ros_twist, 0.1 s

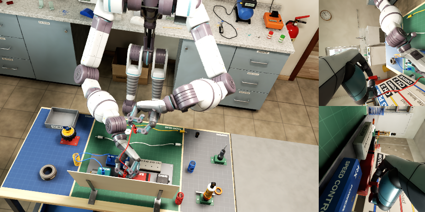R 851 6 69, 86 -17 -48, 25 96 11, 0, tips 20 44 132, 27 71 136, 9 55 79. L 787 33 357, 71 -41 -57, 50 87 -1, 2, tips 25 -41 133, 27 -71 135, 9 -55 79. Base. Camera 1475 116 1293, -67 0 -74, -10 99 10

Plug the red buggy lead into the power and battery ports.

right_twist: {linear: {x: 0.000, y: -0.001, z: 0.030}, angular: {x: 0.00, y: 0.00, z: 0.00}}
right_gripper: {position: 0.000}
right_thumb: {thumb_x: -0.010, thumb_y: -0.040, thumb_z: 0.030}
right_index: {index_x: -0.010, index_y: 0.040, index_z: 0.030}
right_middle: {middle_x: 0.000, middle_y: 0.010, middle_z: -0.014}
left_twist: {linear: {x: 0.000, y: 0.000, z: 0.000}, angular: {x: 0.00, y: 0.00, z: 0.00}}
left_gripper: {position: 0.000}
left_thumb: {thumb_x: 0.000, thumb_y: 0.000, thumb_z: 0.000}
left_index: {index_x: 0.000, index_y: 0.000, index_z: 0.000}
left_middle: {middle_x: 0.000, middle_y: 0.000, middle_z: 0.000}
cmd_vel: {linear: {x: 0.000, y: 0.000}, angular: {z: 0.00}}
